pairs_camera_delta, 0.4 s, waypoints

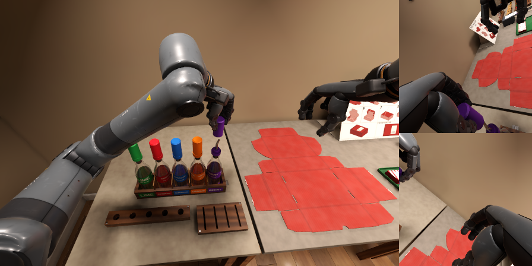R 292 -27 395, -1 72 70, -11 -69 71, 45, tips 16 16 124, 26 78 125, 6 78 124, -13 40 66. L 58 -30 449, 5 73 68, -66 54 -53, 22, tips 16 -26 124, 25 -64 125, 6 -65 124, -14 -43 56. Base. Head 8 41. Camera 603, 0 -75 -66

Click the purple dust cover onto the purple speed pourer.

R: position x=+0 y=+0 z=+1 grip=-1 thumb thumb_x=+0 thumb_y=+0 thumb_z=+0 index index_x=+0 index_y=+0 index_z=+0 middle middle_x=+0 middle_y=+0 middle_z=+0 ring ring_x=+0 ring_y=+0 ring_z=+0 | L: position x=+0 y=+4 z=+4 rotation rx=-0.1 ry=+0.2 rz=-0.2 grip=-15 thumb thumb_x=+2 thumb_y=-20 thumb_z=-5 index index_x=-1 index_y=+12 index_z=-4 middle middle_x=+0 middle_y=+7 middle_z=-2 ring ring_x=+0 ring_y=+1 ring_z=+0 | base forward=+0 left=+0 turn_left=+0.0 | head pan=+0.1 tilt=+0.0
